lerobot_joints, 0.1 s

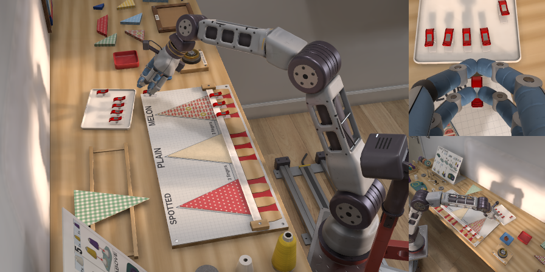R joints 15 22 76 24 54 45, 994 -96 84, 55 20 -81, 34 -94 1, 0, tips 18 -6 147, 18 6 147, -18 9 147, -18 -9 147. Torso joints 91. Base. Camera 364 1131 1074, 25 -71 -66, -94 -34 1
{"j1.pos": 14.8, "j2.pos": 21.6, "j3.pos": 76.4, "j4.pos": 24.3, "j5.pos": 53.8, "j6.pos": 45.4, "grip.pos": 0, "thumb_x.pos": 18.4, "thumb_y.pos": -5.7, "thumb_z.pos": 147.2, "index_x.pos": 18.4, "index_y.pos": 6.4, "index_z.pos": 147.2, "middle_x.pos": -18.4, "middle_y.pos": 8.5, "middle_z.pos": 147.3, "ring_x.pos": -18.4, "ring_y.pos": -9.2, "ring_z.pos": 147.2, "t1.pos": 90.8, "forward.pos": 0.0, "left.pos": 0.0, "turn_left.pos": 0.0}

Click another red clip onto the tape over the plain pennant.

{"j1.pos": 16.0, "j2.pos": 14.3, "j3.pos": 86.6, "j4.pos": 26.5, "j5.pos": 53.3, "j6.pos": 40.2, "grip.pos": 0, "thumb_x.pos": 18.4, "thumb_y.pos": -1.0, "thumb_z.pos": 145.3, "index_x.pos": 18.4, "index_y.pos": -0.7, "index_z.pos": 143.9, "middle_x.pos": -18.4, "middle_y.pos": 2.5, "middle_z.pos": 144.6, "ring_x.pos": -18.4, "ring_y.pos": -3.1, "ring_z.pos": 144.5, "t1.pos": 90.8, "forward.pos": 0.0, "left.pos": 0.0, "turn_left.pos": 0.0}
